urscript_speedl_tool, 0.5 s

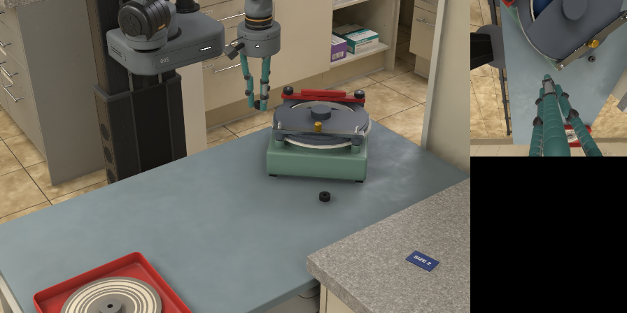R 35 794 1525, 0 100 0, 99 0 -11, 26. Base. Camera 993, -2 53 85, 100 3 0

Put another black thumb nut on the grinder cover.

speedl(in_tool([-0.017, 0.084, -0.013, 0.00, 0.01, -0.75]), a=5)
rq_move(213)
set_base([0.000, 0.000, 0.000])
